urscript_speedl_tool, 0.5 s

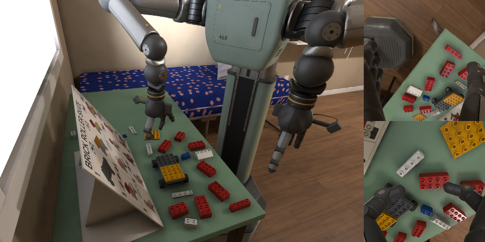R -74 452 677, -1 100 0, 37 0 93, 54, tips 0 -36 133, 23 101 130, 0 35 135, -23 102 129. L 294 359 467, 0 100 1, -62 1 -78, 126, tips 0 76 145, 23 -74 147, 0 -74 147, -23 -74 147. Base. Camera 530, 3 50 86, 100 -5 0

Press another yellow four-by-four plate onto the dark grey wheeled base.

speedl(in_tool([0.096, 0.118, 0.012, -0.04, 0.01, -0.72]), a=5) # right
rq_move(147) # right
set_thumb([0.000, 0.000, 0.000]) # right
set_index([0.000, 0.000, 0.000]) # right
set_middle([0.000, 0.000, 0.000]) # right
set_ring([0.000, 0.000, 0.000]) # right
speedl(in_tool([-0.001, 0.000, 0.000, 0.00, 0.00, 0.00]), a=5) # left
rq_move(0) # left
set_thumb([0.000, 0.000, 0.000]) # left
set_index([0.000, 0.000, 0.000]) # left
set_middle([0.000, 0.000, 0.000]) # left
set_ring([0.000, 0.000, 0.000]) # left
set_base([0.000, 0.000, 0.000])
